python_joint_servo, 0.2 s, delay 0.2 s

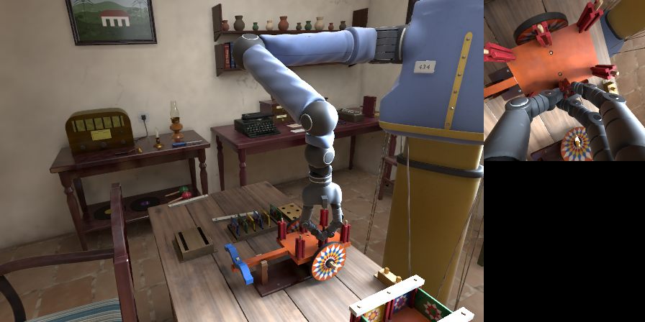R joints 92 32 -114 105 -68 3 30, 671 -130 166, -13 3 -99, -67 73 11, 0, tips 0 -13 175, 15 19 178, -15 -5 172. Torso joints 923. Base. Camera 1353 223 676, -66 -67 -34, -70 71 -4
arm.servo_j([1.598, 0.553, -1.991, 1.835, -1.187, 0.047, 0.518])
arm.gripper.move(0.000)
arm.move_thumb(0.000, -0.013, 0.175)
arm.move_index(0.015, 0.019, 0.178)
arm.move_middle(-0.015, -0.005, 0.172)
torso.move(0.923)
base.move(0.000, 0.000, 0.000)

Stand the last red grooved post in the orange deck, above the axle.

arm.servo_j([1.584, 0.552, -1.996, 1.823, -1.178, 0.038, 0.507])
arm.move_thumb(0.000, 0.010, 0.164)
arm.move_index(0.015, -0.009, 0.166)
arm.move_middle(-0.015, -0.010, 0.168)
